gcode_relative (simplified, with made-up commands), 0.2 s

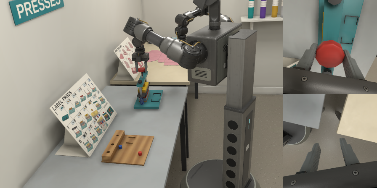R 460 -315 1001, 0 0 -100, 78 -63 0, 42. L 561 60 1018, 1 0 -100, -94 -34 -1, 53. Base. Camera -687 1573 1759, 58 -69 -43, -79 -61 -9

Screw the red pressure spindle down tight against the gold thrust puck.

T2 G91 G1 X0.3 Y-0.3 Z-0.1 A-0.1 B-0.1 C-25.4 S46.8
